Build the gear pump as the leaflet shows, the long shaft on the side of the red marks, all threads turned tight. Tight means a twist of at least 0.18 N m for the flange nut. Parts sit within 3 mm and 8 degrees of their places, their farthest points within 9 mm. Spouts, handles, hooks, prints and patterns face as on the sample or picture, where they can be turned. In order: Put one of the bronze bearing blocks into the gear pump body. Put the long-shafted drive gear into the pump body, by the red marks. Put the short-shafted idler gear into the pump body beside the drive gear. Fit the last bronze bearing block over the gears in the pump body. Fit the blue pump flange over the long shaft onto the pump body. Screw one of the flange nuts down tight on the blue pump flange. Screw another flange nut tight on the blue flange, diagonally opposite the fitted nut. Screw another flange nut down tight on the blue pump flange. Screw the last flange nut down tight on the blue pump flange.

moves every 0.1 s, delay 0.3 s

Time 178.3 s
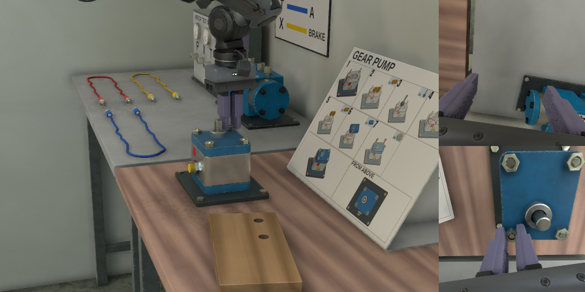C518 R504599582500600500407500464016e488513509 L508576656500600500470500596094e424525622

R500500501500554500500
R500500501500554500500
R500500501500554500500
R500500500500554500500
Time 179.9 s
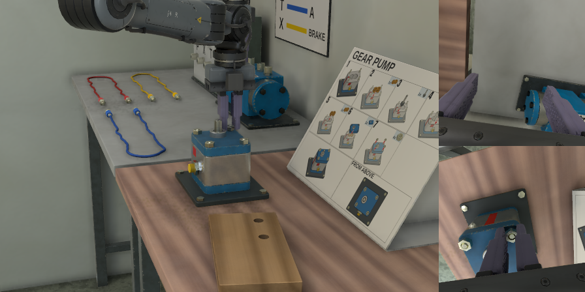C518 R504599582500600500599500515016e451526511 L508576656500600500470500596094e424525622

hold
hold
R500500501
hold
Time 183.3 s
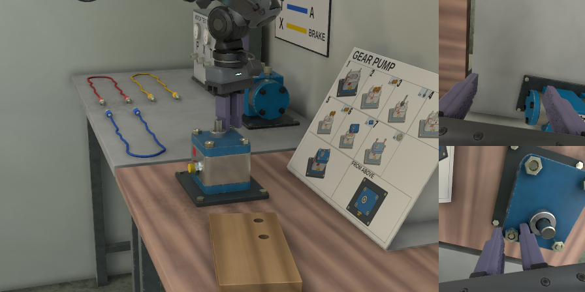C518 R504599582500600500435500424025e491511510 L508576656500600500470500596094e424525622

R500500500500446500500
R500500501500446501500
R500500501500446501500
R500500500500446500500
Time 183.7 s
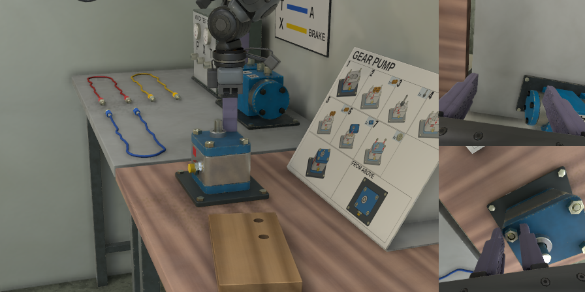C518 R504599582501600500512500401025e498505512 L508576656500600500470500596094e424525622

R499500500500446500500
R500499500500446500500
R500499500500446500500
R500500500500446500500
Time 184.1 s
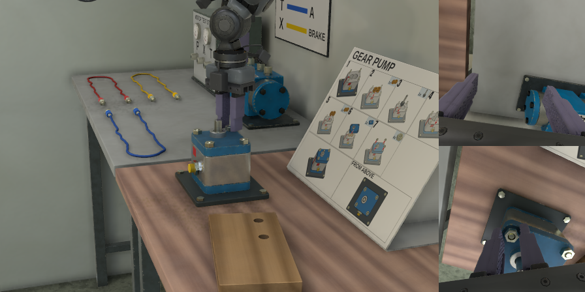C518 R504599582500600500582500443025e504498515 L508576656500600500470500596094e424525622

R500500501500446500500
R500500500500446500500
R500500500500446500500
R500500500500446500500
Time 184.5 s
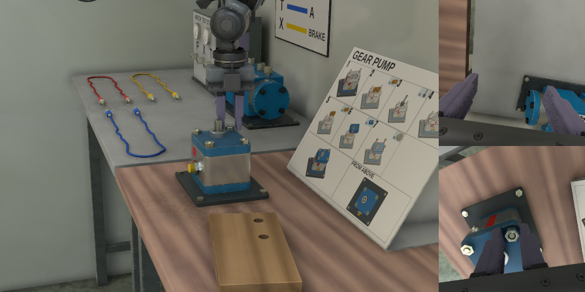C518 R504599582500600500598500522025e509490519 L508576656500600500470500596094e424525622

R500499500500447501500
R500500500500451500500
R500500500500468500500
R499500500500488500500e501492507
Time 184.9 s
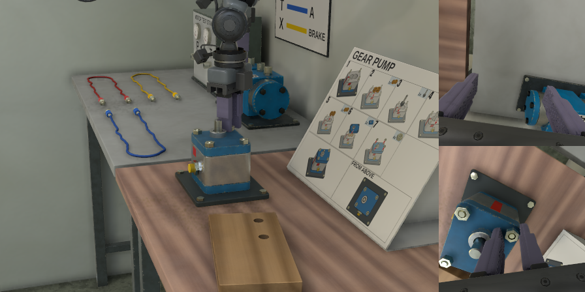C518 R504599582500600500549500587025e512482525 L508576656500600500470500596094e424525622

R500500500500498500500
R500500500500500500475
hold
hold
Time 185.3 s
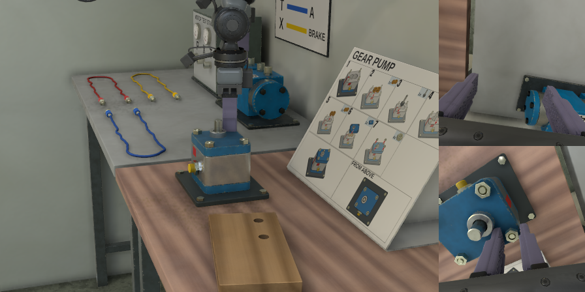C518 R504599582500600500502500600025e513477530 L508576656500600500470500596094e424525622

hold
hold
hold
hold
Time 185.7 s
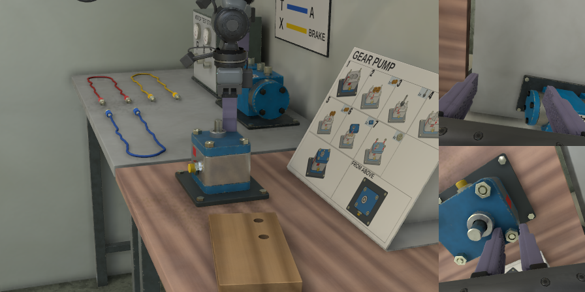C518 R504599582500600500502500600017e513477530 L508576656500600500470500596094e424525622

hold
R500500500499523500500
R500500500500546500500
R500500500500553500500
R500500500500553501500
R500500500500553500500
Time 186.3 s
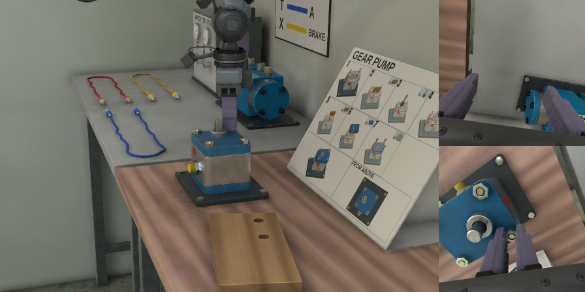C518 R504599582500600500516500599016e513478529 L508576656500600500470500596094e424525622

R500500500500554500500
R500500500501554500500
R500500500501553500500
R500500500500553500500
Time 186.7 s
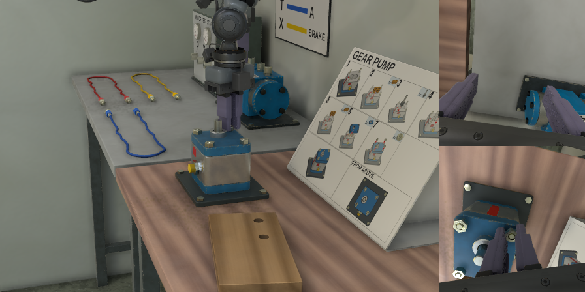C518 R504599582500600500583500556016e511486523 L508576656500600500470500596094e424525622

R500500500500553500500
R500500500500553500500
R500500500500553500500
R500500500500553500500
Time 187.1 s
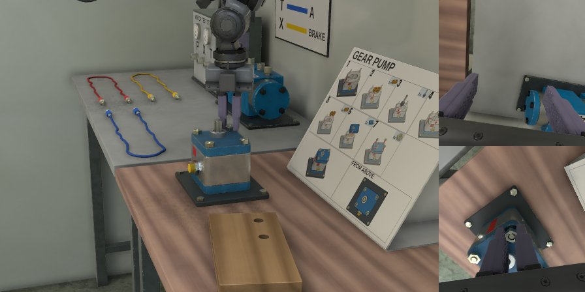C518 R504599582500600500597500477016e508493518 L508576656500600500470500596094e424525622

R500500500500554500500
R500500500500553500500
R500500500500553500500
R500500500500553500500
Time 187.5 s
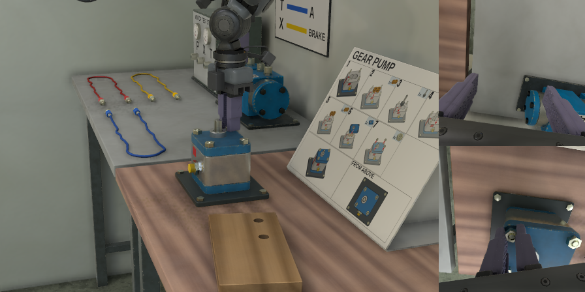C518 R504599582500600500549500413016e503500514 L508576656500600500470500596094e424525622

R500500500500553500500
R500500500500553500500e480516495
R500500500500553500500
R500500500500553500500
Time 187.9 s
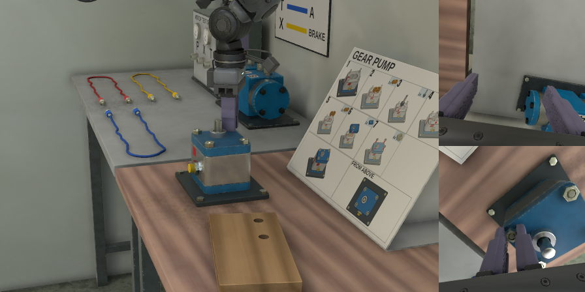C518 R504599582500600500470500405016e497506512 L508576656500600500470500596094e424525622

R500500500500554500500
R500500500500553500500
R500500500500553500500
R500500500500553500500
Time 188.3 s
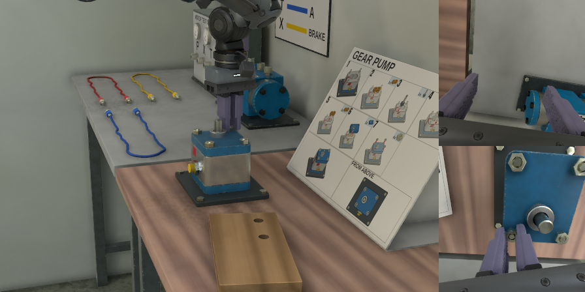C518 R504599582500600500410500457016e488513510 L508576656500600500470500596094e424525622

R500500500500553500500
R500500500500553500500
R500500500500553500500
R500500500500553500500
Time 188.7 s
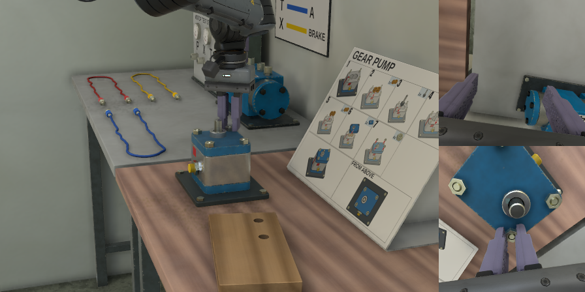C518 R504599582500600500407500537016e477519509 L508576656500600500470500596094e424525622

R500500500500553500500
R500500500500553500500
R500500500500553500500
R500500500500553500500
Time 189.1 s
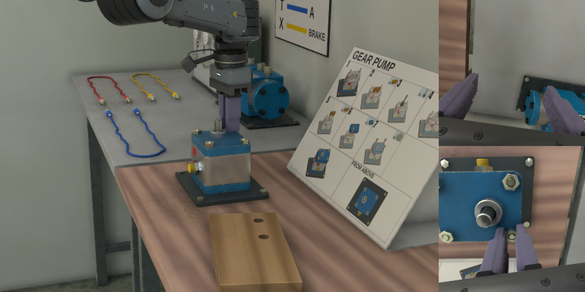C518 R504599582500600500464500593016e465523509 L508576656500600500470500596094e424525622

R500500500500553500500
R500500500500553500500
R500500500500553500500
R500500500500553500500e493501504
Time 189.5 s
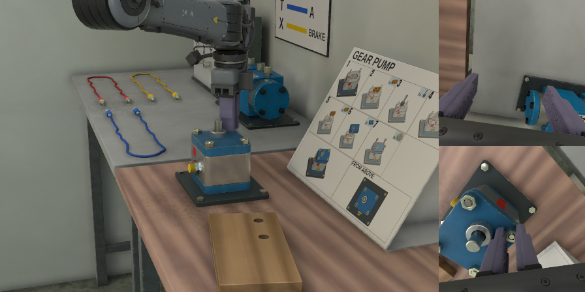C518 R504599582500600500544500590016e457525509 L508576656500600500470500596094e424525622

R500500500500553500500
R500500500500553500500
R500500500500551500500
R500500500500545500500
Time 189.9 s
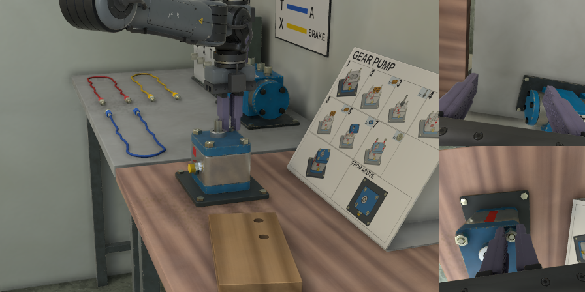C518 R504599582500600500596500529016e452526510 L508576656500600500470500596094e424525622

R500500500500538500500
R500500500500530500500e494497514
R500500500500523500500
R500500500500517500500
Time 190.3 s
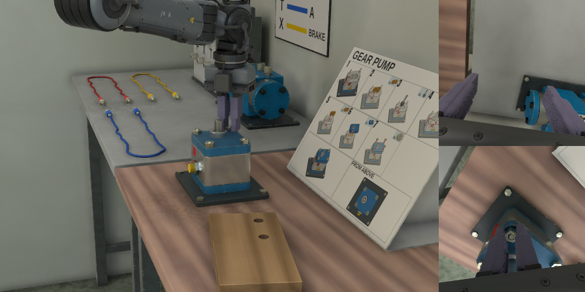C518 R504600582500600500589500454016e449525514 L508576656500600500470500596094e424525622

R500500500500513500500e499500500
R500500500500508500500
R500500500500504500500
hold
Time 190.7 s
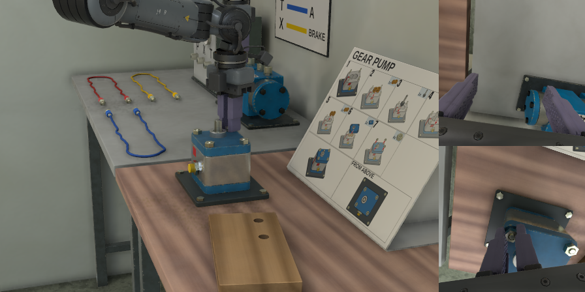C518 R504600582500600500567500426016e448524518 L508576656500600500470500596094e424525622

hold
R500500500500502500510
hold
hold
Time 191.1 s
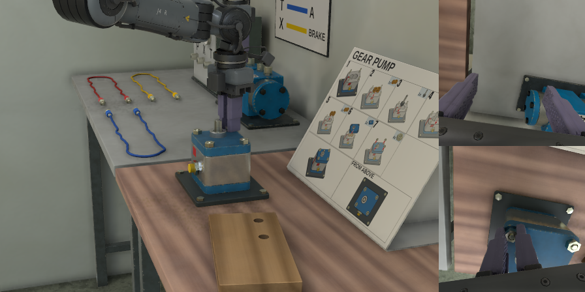C518 R504600582500600500562500422016e448525518 L508576656500600500470500596094e424525622

hold
hold
hold
hold
hold
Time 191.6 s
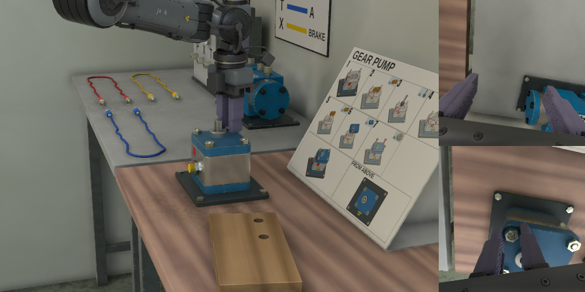C518 R504600582500600500562500421026e448524518 L508576656500600500470500596094e424525622

R500495500
R500489500
R501479500e505501496
R500470500e511500495
R500462500e521500491
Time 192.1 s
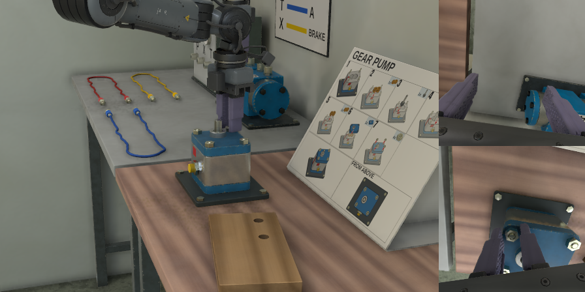C518 R504599582500600500561500421026e448525518 L508576656500600500470500596094e424525622

R500457500500500500534e530499485
R500460500
R500467499
R500477499
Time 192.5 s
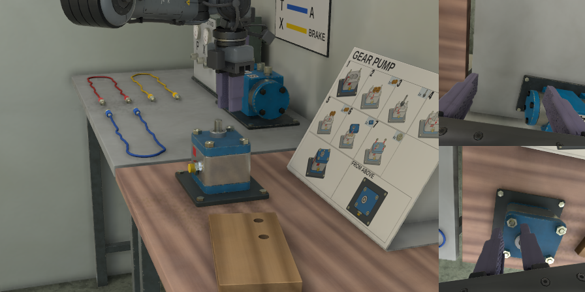C518 R504586582500600500561500421026e453525515 L508576656500600500470500596094e424525622

R500486500
R500494500
R500498500
hold
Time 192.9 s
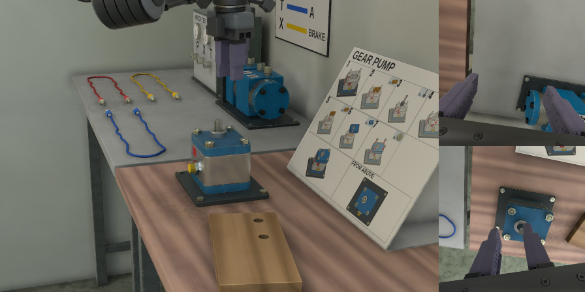C518 R504571582500600500561500421040e465524509 L508576656500600500470500596094e424525622

R500500500
hold
hold
hold
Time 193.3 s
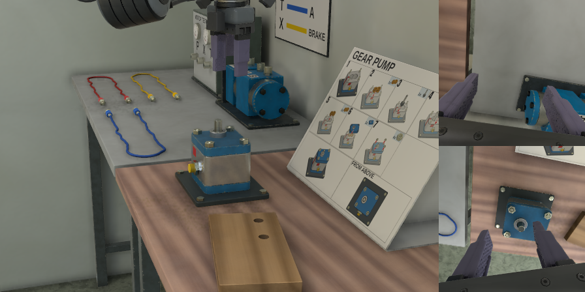C518 R504569582500600500561500421060e466523508 L508576656500600500470500596094e424525622

hold
hold
hold
hold
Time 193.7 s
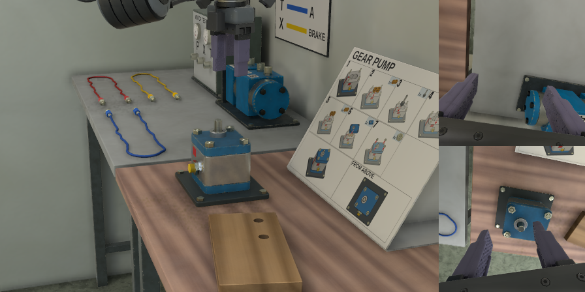C518 R504569582500600500561500421060e466523508 L508576656500600500470500596094e424525622

hold
hold
hold
hold
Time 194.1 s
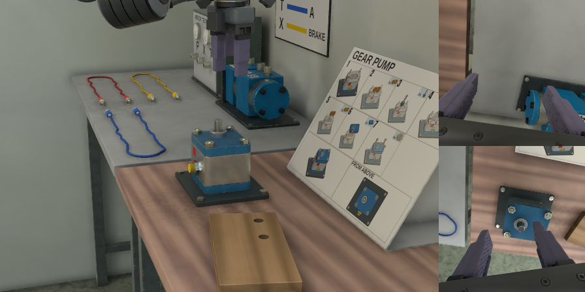C518 R504570582500600500561500421060e466523508 L508576656500600500470500596094e424525622

done
